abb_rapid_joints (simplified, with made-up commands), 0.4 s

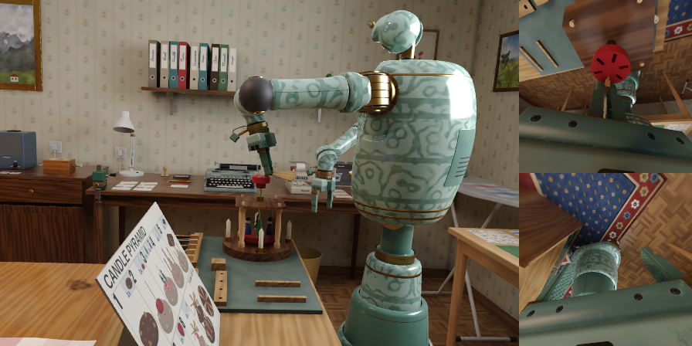R joints 75 36 -114 100 -132 71 -126, 370 -173 85, 0 1 -100, 0 -100 -1, 110. L joints 85 59 -92 113 138 -112 103, 328 261 280, -32 -7 -94, 22 -98 0, 7. Torso joints 454. Base. Camera -486 1351 483, 61 -78 -15, -78 -62 5
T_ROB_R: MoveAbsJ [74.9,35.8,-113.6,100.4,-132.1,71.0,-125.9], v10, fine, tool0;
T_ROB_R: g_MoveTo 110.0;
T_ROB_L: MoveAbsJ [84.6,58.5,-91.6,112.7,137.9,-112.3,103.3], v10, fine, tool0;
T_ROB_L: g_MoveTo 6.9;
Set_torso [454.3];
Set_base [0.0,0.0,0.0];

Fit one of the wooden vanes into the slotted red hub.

T_ROB_L: MoveAbsJ [83.9,58.6,-91.6,112.8,137.0,-111.7,102.9], v20, fine, tool0;
T_ROB_L: g_MoveTo 0.0;
